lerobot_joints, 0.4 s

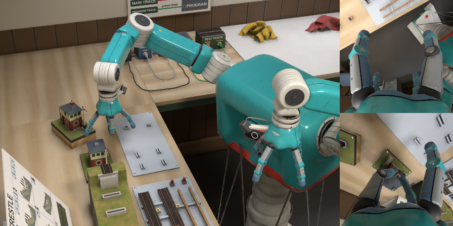R joints 117 70 -100 93 116 -84 -28, 506 -295 921, -1 0 -100, 34 94 0, 4, tips 0 -5 123, 75 0 122, 0 12 123, -79 0 120. L joints 156 75 -120 86 -46 105 -56, 412 325 1132, 0 0 -100, 0 -100 0, 126, tips 0 73 123, 73 0 123, 0 -73 123, -73 0 123. Torso joints 278. Base. Camera 1197 927 1919, -51 -66 -56, -80 60 1
{"right_j1.pos": 117.0, "right_j2.pos": 69.8, "right_j3.pos": -100.3, "right_j4.pos": 92.8, "right_j5.pos": 115.6, "right_j6.pos": -84.4, "right_j7.pos": -28.3, "right_grip.pos": 3, "right_thumb_x.pos": 0.0, "right_thumb_y.pos": -5.5, "right_thumb_z.pos": 123.4, "right_index_x.pos": 75.4, "right_index_y.pos": 0.0, "right_index_z.pos": 121.7, "right_middle_x.pos": 0.0, "right_middle_y.pos": 11.8, "right_middle_z.pos": 122.7, "right_ring_x.pos": -79.4, "right_ring_y.pos": 0.0, "right_ring_z.pos": 120.4, "left_j1.pos": 156.5, "left_j2.pos": 74.6, "left_j3.pos": -120.3, "left_j4.pos": 86.1, "left_j5.pos": -45.5, "left_j6.pos": 105.2, "left_j7.pos": -56.1, "left_grip.pos": 100, "left_thumb_x.pos": 0.0, "left_thumb_y.pos": 72.7, "left_thumb_z.pos": 123.1, "left_index_x.pos": 72.8, "left_index_y.pos": 0.0, "left_index_z.pos": 123.1, "left_middle_x.pos": 0.0, "left_middle_y.pos": -72.8, "left_middle_z.pos": 123.1, "left_ring_x.pos": -72.8, "left_ring_y.pos": 0.0, "left_ring_z.pos": 123.1, "t1.pos": 277.6, "forward.pos": 0.0, "left.pos": 0.0, "turn_left.pos": 0.0}

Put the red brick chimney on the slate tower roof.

{"right_j1.pos": 114.9, "right_j2.pos": 58.2, "right_j3.pos": -97.8, "right_j4.pos": 73.3, "right_j5.pos": 116.1, "right_j6.pos": -88.4, "right_j7.pos": -34.8, "right_grip.pos": 0, "right_thumb_x.pos": 0.0, "right_thumb_y.pos": 4.7, "right_thumb_z.pos": 117.8, "right_index_x.pos": 75.7, "right_index_y.pos": 0.0, "right_index_z.pos": 121.6, "right_middle_x.pos": 0.0, "right_middle_y.pos": -1.8, "right_middle_z.pos": 115.3, "right_ring_x.pos": -78.5, "right_ring_y.pos": 0.0, "right_ring_z.pos": 120.9, "left_j1.pos": 156.5, "left_j2.pos": 74.5, "left_j3.pos": -120.3, "left_j4.pos": 86.1, "left_j5.pos": -45.5, "left_j6.pos": 105.2, "left_j7.pos": -56.1, "left_grip.pos": 100, "left_thumb_x.pos": 0.0, "left_thumb_y.pos": 72.7, "left_thumb_z.pos": 123.1, "left_index_x.pos": 72.8, "left_index_y.pos": 0.0, "left_index_z.pos": 123.1, "left_middle_x.pos": 0.0, "left_middle_y.pos": -72.8, "left_middle_z.pos": 123.1, "left_ring_x.pos": -72.8, "left_ring_y.pos": 0.0, "left_ring_z.pos": 123.1, "t1.pos": 277.7, "forward.pos": 0.0, "left.pos": 0.0, "turn_left.pos": 0.0}
